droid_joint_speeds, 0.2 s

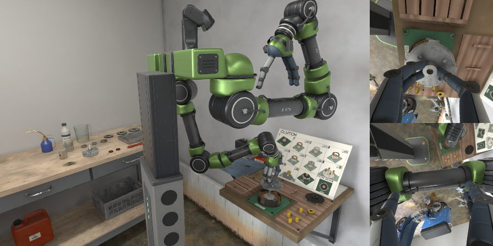R joints 0 79 129 0 112 0, 261 -220 1487, 0 0 -100, 100 0 0, 126, tips 0 -75 146, 12 74 147, -12 74 147. L joints -39 7 112 -31 -93 -135, 459 -15 965, -1 0 -100, 97 25 -1, 21, tips 0 18 145, 12 -19 146, -12 -20 147. Torso joints 681. Base. Camera -311 -839 1576, 34 90 -27, 93 -36 -4

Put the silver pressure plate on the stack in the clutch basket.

[0.00, 0.00, 0.00, 0.00, 0.00, 0.00, 0.00, 0.000, 0.000, 0.000, 0.000, 0.000, 0.000, 0.000, 0.000, 0.000, -0.02, -0.02, 0.03, 0.02, -0.04, 0.05, 0.96, 0.000, 0.000, 0.000, 0.000, 0.000, 0.000, 0.000, 0.000, 0.000, 0.000, 0.000, 0.000, 0.00]
